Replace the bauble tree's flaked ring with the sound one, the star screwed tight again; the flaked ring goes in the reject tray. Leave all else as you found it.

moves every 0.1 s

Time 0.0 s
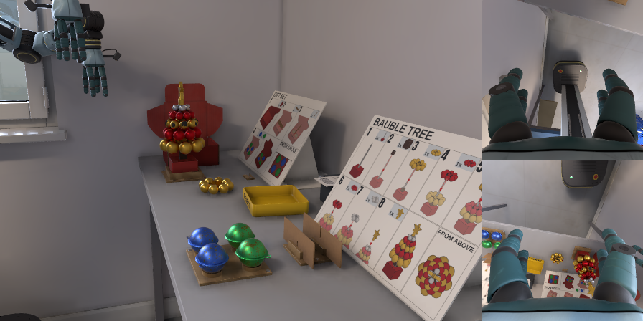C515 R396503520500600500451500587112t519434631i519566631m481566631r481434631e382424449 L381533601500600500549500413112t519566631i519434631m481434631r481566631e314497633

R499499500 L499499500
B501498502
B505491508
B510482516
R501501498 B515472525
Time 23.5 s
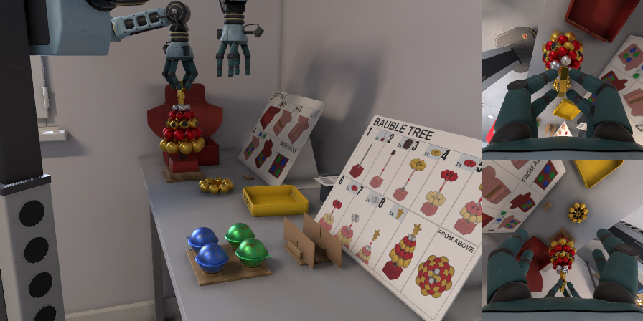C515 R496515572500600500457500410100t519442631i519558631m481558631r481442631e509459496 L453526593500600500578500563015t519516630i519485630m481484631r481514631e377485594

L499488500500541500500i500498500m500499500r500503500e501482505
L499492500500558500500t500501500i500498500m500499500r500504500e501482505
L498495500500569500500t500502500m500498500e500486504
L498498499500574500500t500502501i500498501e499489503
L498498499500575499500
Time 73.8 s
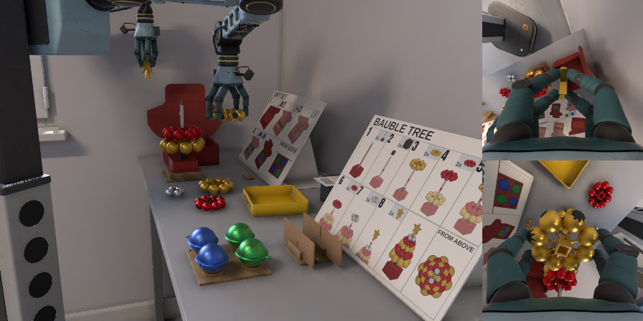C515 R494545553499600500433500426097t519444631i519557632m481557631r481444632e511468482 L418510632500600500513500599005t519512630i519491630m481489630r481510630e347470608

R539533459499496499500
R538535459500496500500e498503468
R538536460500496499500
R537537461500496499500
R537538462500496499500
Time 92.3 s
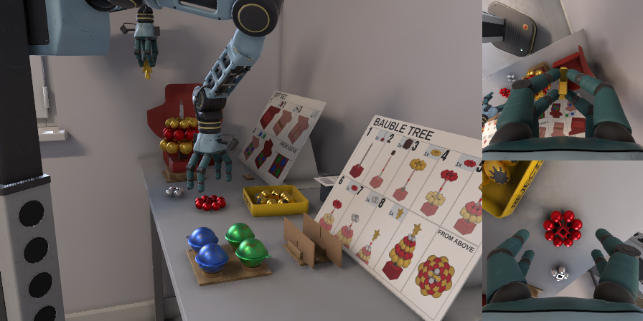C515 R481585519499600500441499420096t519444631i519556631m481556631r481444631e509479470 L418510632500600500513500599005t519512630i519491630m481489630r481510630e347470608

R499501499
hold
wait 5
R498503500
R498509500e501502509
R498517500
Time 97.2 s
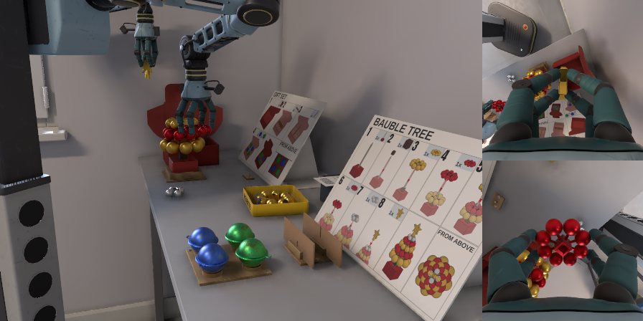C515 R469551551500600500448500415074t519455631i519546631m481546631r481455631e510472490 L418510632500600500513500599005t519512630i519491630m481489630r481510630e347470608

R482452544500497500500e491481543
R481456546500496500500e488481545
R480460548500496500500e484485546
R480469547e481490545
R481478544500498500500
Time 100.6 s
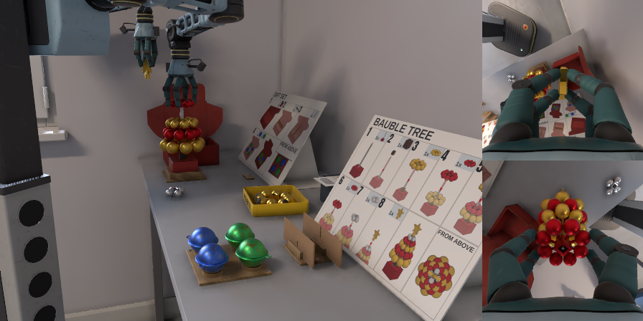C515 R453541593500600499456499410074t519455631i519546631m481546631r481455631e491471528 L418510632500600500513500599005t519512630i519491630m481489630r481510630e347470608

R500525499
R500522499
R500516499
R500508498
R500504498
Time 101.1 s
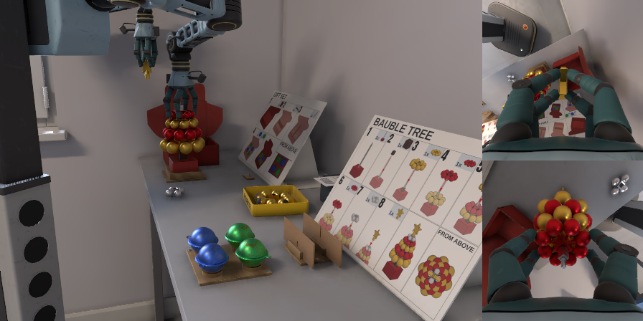C515 R453549593500600499456499410074t519455631i519546631m481546631r481455631e490475529 L418510632500600500513500599005t519512630i519491630m481489630r481510630e347470608

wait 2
Rt500506500i501489500m501490500r501510500
Rt500501500i500501500m500501500r500501500
Rt500498500i500502500m500502500r500498500
Rt500496500i500504500m500504500r500496500
Rt500494500i500505500m500505500r500494500
Rt500495500
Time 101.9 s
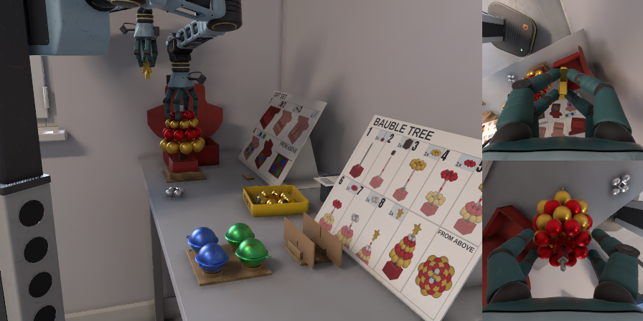C515 R453550593500600500456499410085t519450631i519551631m481551631r481450631e490475529 L418510632500600500513500599005t519512630i519491630m481489630r481510630e347470608

Ri500502500m500501500r500497500
Rr500499500
R500495499t499500500
R500490499
R500478499i500499500
R499465499
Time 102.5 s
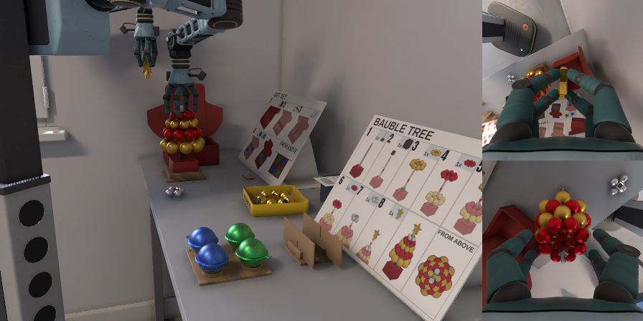C515 R453546593500600500456500410087t518448631i519552631m481551631r481448631e490474528 L418510632500600500513500599005t519512630i519491630m481489630r481510630e347470608

R499456494500499500500t500513500i500488500m500488500r500512500
R500454487500498500500i500488500
R500461472500497500500t500501500i500497500m500498500r500502500
R501471455500496500500t500505500i500490500m500490500r500510500
R501488442499495500500t500503500i500497500m500497500r500503500
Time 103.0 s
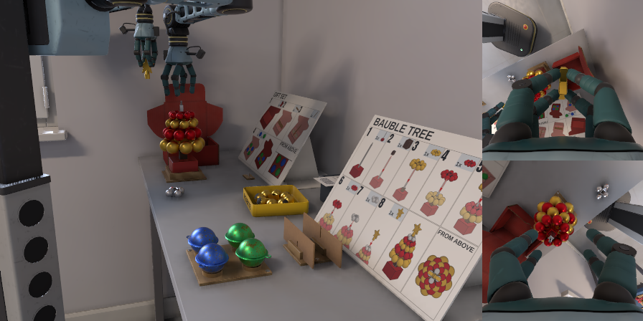C515 R453530584500600501459501409065t518459631i519540631m481540631r481459631e496466523 L418511632500600499513501599005t519512630i519491630m481489630r481510630e347470608

R501505436499494500500t500510499i500489499m500488499r500512499
R501523438499494500500t500501500i500499500m500499500r500501500e521504465
R500536443499494500500i500502500m500502500r500499500e516511469
R500546450498494500500r500496500
R499553456498494501500
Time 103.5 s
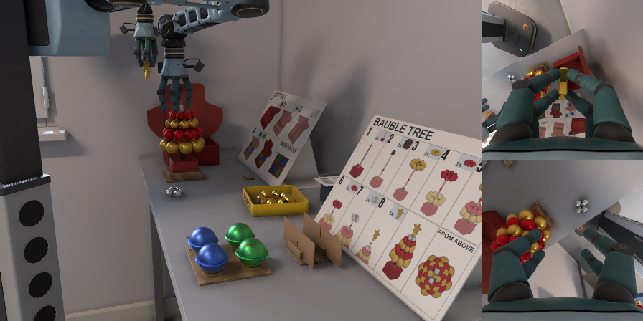C515 R454541560500600501467501406061t518462631i519539631m481538631r481462631e505468508 L418510632500600500513500599005t519512630i519491630m481489630r481510630e347471608

R500557462499494500500
R500560467499494500500
R500562470500494500500
R499563474500494500500e497526494
R499562477500495500500e495525497
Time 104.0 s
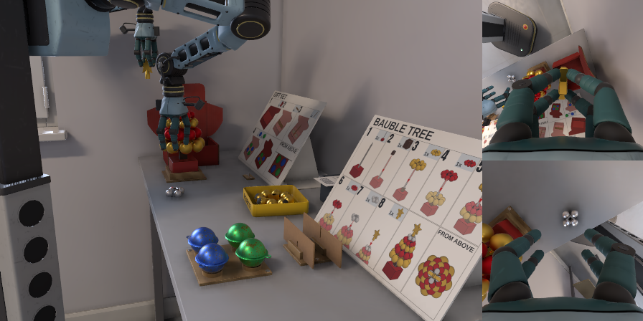C515 R454567548500600500475500403062t518461631i519539631m481539631r481461631e506479502 L418510632500600500513500599005t519512630i519491630m481489630r481510630e347471608

R499559481500495500500e493524501
R500550485500496500500
R500537489501497500500
R500522493501498500500
R499511496
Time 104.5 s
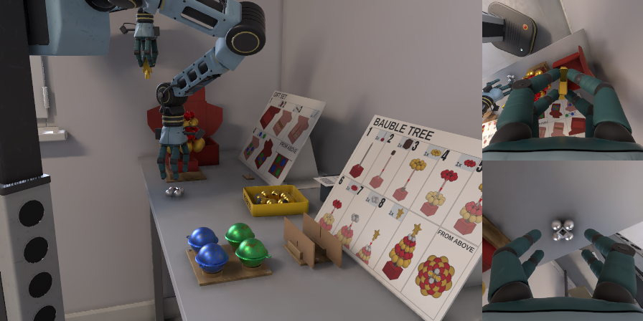C515 R454585543500600499480499402062t518461631i519539631m481539631r481461631e503488502 L418510632500600500513500599005t519512630i519491630m481489630r481510630e347470608

hold
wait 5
R499499500
hold
hold
R499504499
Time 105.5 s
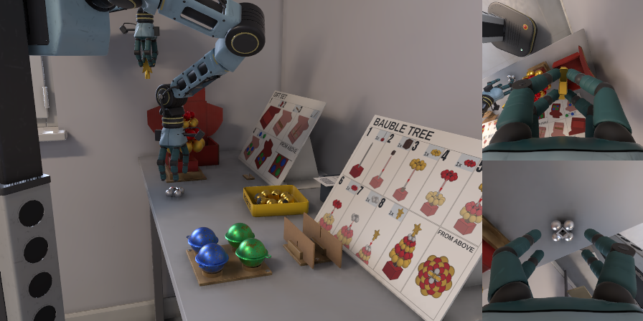C515 R454585543500600500480500402062t518461631i519539631m481539631r481461631e503488502 L418510632500600500513500599005t519512630i519491630m481489630r481510630e347470608

R499509499
R499517499
R499523500
R499525500
R499524500
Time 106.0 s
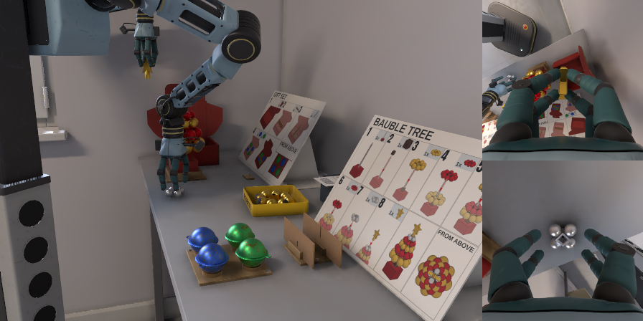C515 R453594543500600499480499402062t518461631i519539631m481539631r481461631e501492503 L418510632500600500513500599005t519512630i519491630m481489630r481510630e347470608

R500520499
R500515499
R500509499
hold
hold
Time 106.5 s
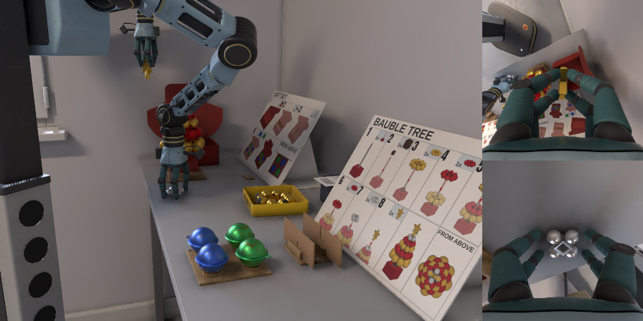C515 R454599543500600500480500402062t518461631i519539631m481539631r481461631e499496504 L418510632500600500513500599005t519512630i519491630m481489630r481510630e347470608

R499500499
Rt500506500i500494500m500494500r500506500
Rt500512500i500488500m500488500r500512500
Ri500488500m500488500r500512500
Rt500503499i500495499m500495499r500505499
Rt500506499i500490498m500490498r500510498
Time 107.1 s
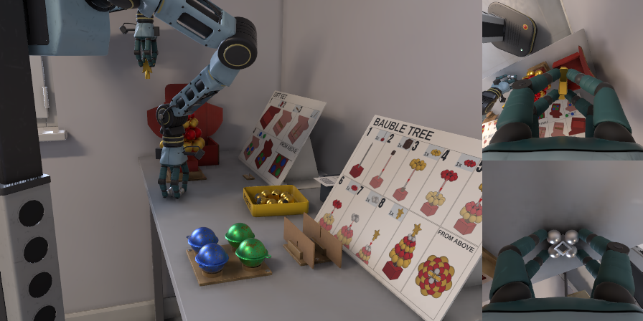C515 R453599543500600500480500402044t518470631i519530631m481530631r481470631e499496504 L418510632500600500513500599005t519512630i519491630m481489630r481510630e347470608

Rt500512497i500483496m500483496r500517496
R500499499t500513497i500481495m500481495r500519495
R500496499i500481495
R500492499m500481495
R499486499e504491501
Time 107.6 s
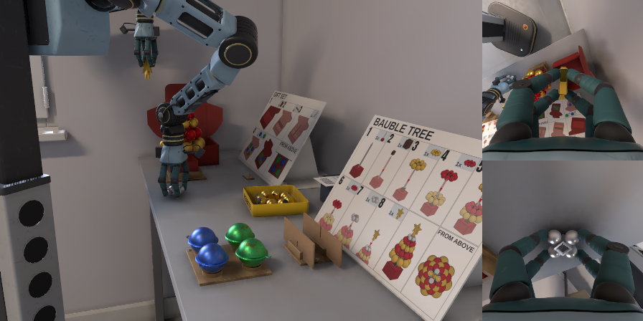C515 R454597543500600500480500402041t518472630i519529631m481529631r481472631e499495504 L418510632500600500513500599005t519512630i519491630m481489630r481510630e347470608

R499482500
R499482500
R500485499
R500491499
hold
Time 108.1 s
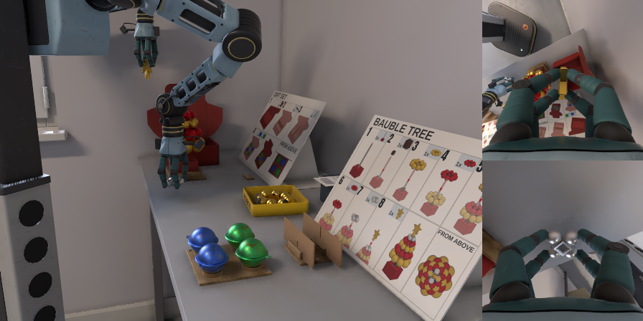C515 R454591543500600500480500402041t518472630i519529631m481529631r481472631e501491503 L418510632500600500513500599005t519512630i519491630m481489630r481510630e347470608

hold
hold
R499494500
R499486500500501500500
R500472501500502500500
R500459502500503500500
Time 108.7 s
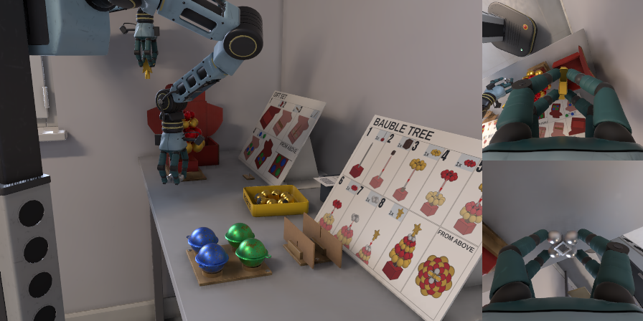C515 R453587543500600500479500402041t518472630i519529631m481529631r481472631e502490503 L418510632500600500513500599005t519512630i519491630m481489630r481510630e347470608

R500448505500504500500
R499441508500504500500e510472497
R499438512499505500500e508470501
R499437516499505500500
R499438522499505500500
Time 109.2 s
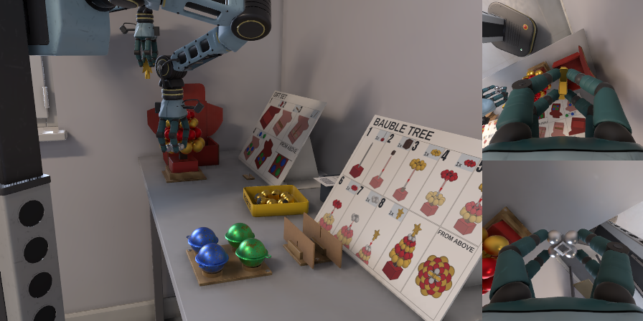C515 R454564547500600500473500404041t518472630i519529631m481528631r481472631e507478501 L418510632500600500513500599005t519512630i519491630m481489630r481510630e347470608

R499440526499505500500
R498444532499505500500
R498448537500505500500
R498455542500504500500
R498462543500504500500
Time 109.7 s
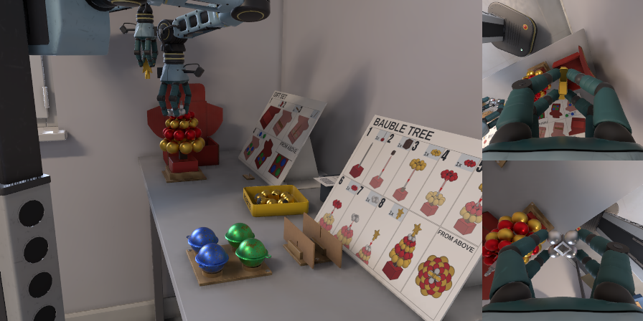C515 R453541561500600500466500406041t518472630i519529631m481528631r481472631e505470507 L418510632500600500513500599005t519512630i519491630m481489630r481510630e347470608

R499472538500504500500
R499480534e488489523
R499487535500503500500
R499490541501503500500
R498494547501504500500
